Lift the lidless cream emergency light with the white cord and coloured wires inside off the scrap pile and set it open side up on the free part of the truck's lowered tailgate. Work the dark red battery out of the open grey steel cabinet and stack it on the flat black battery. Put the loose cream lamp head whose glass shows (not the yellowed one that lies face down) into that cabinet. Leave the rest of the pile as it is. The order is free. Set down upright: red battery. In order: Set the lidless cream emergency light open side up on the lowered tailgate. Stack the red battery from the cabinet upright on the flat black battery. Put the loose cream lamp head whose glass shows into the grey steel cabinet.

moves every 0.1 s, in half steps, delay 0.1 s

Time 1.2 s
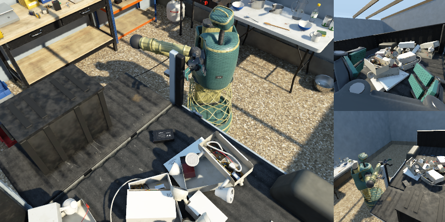C550 R542793570493507401410543510112e438798679

hold
R501498501
R503492500e500492500
R501484499e500484500
R501478499e500478500
R501472501e500472500
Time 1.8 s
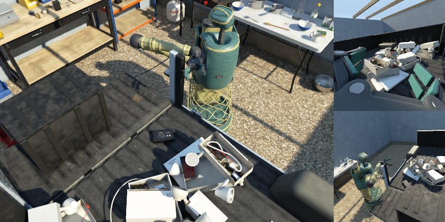C550 R542791570493507401410543510112e438796679

R501466501e500464500
R501460501e500460500
R501454501e500458500
R500446500e501454501
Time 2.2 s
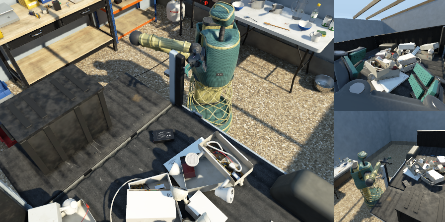C550 R542783570493507401410543510112e438789679

R501450499e501454501
R503458500e500458500
R501458501e500460500
R501456501e500458500
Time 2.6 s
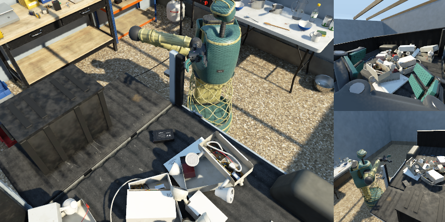C550 R543773570493507401410543510112e439779679

R501458501e500458500
R503458500e500458500
R501460499e500460500
R501462499e500462500
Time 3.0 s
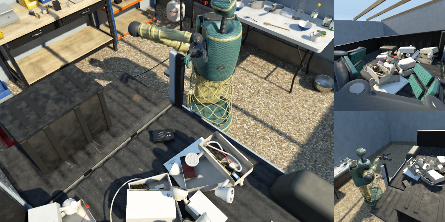C550 R543763570493507401410543510112e439770679

R501462501e500462500
R501462501e500462500
R501462501e500462500
R501462499e500462500
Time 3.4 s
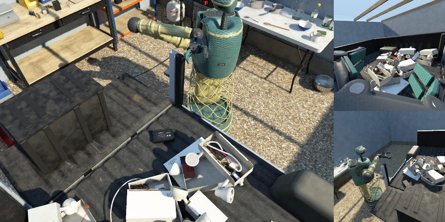C550 R543754570493507401410543510112e439759679

R501462499e500462500
R501462501e500462500
R501462501e500462500
R501460501e500462500
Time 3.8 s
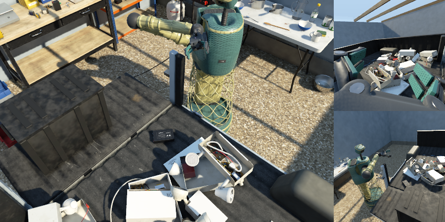C550 R542746570493507401410543510112e439753679

R501462499e500462500
R501462499e500462500
R501462501e500462500
R501462501e499462499
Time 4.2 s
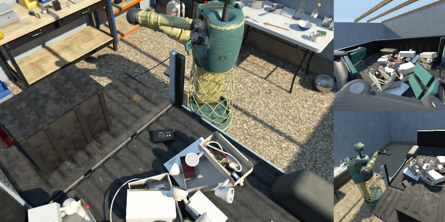C550 R542738570493507401410543510112e439744679

R501460501e499460499
R503456500e500456500
R503456500e501456501
R503458500e500460500
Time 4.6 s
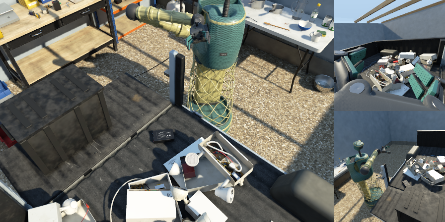C550 R542729570493507401410543510112e439735679

R500460500e500462500
R500462500e500462500
R501462501e500462500
R503462500e500460500
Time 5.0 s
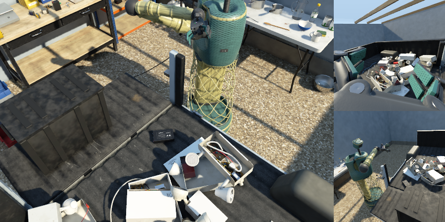C550 R542720570493507401410543510112e439726679

R503462500e500460500
R503460500e500460500
R500460500e500462500
R500464500e499462499
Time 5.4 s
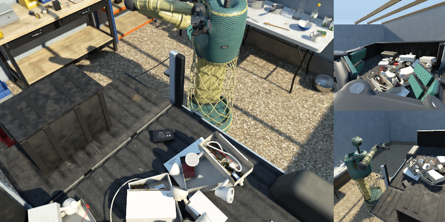C550 R543710570493507401410543510112e439716679

R501470501e497462497
R503478500e499472499
R503486500e500484500
R501492499
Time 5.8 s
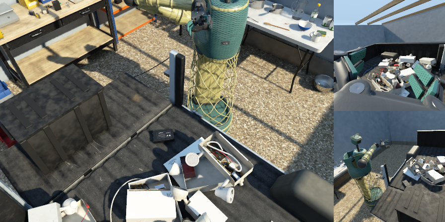C550 R543705570493507401410543510112e438710679

R500494500
hold
hold
hold
